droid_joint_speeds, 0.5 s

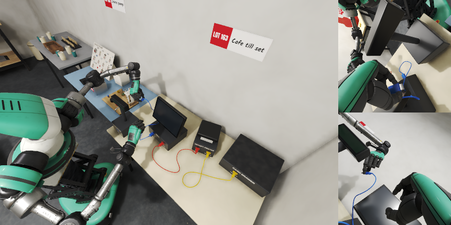R joints 75 27 -65 100 136 -9 -82, 541 161 240, 43 81 -41, -9 49 87, 20, tips 15 23 124, 15 71 125, 7 43 74, -10 40 66, -21 39 59. L joints 136 75 -101 85 -53 97 64, 500 382 252, 53 -5 -85, 50 83 27, 8, tips 16 -31 124, 15 -62 125, 6 -45 63, -10 -43 56, -22 -42 51. Torso joints 180. Base. Camera 712 -384 963, -2 68 -74, 100 5 2

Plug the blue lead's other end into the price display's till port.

[-0.17, -0.10, 0.09, 0.15, 0.01, 0.49, 0.08, 0.79, 0.000, 0.000, 0.000, 0.000, 0.000, 0.000, 0.000, 0.000, 0.000, 0.000, 0.000, 0.000, 0.000, 0.000, 0.000, 0.00, 0.11, 0.28, 0.23, 0.03, -0.28, -0.86, 1.00, 0.000, 0.000, 0.000, 0.000, 0.000, 0.000, 0.000, 0.000, 0.000, 0.000, 0.000, 0.000, 0.000, 0.000, 0.000, 0.000, 0.000, 0.000, 0.000]
